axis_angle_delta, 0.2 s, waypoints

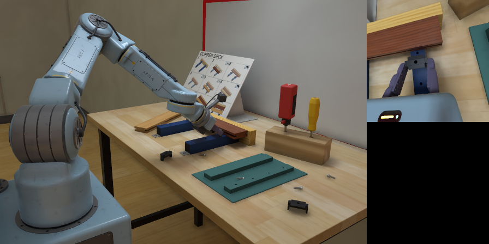R 619 142 62, 76 0 -65, -1 -100 0, 43. Base. Camera -52 -665 431, 52 80 -31, 84 -55 0

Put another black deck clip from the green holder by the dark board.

position: 1.0 0.4 -1.0; rotation: 0.49 0.84 -0.22 0.6; gripper: 3.3
base: 0.0 0.0 0.0
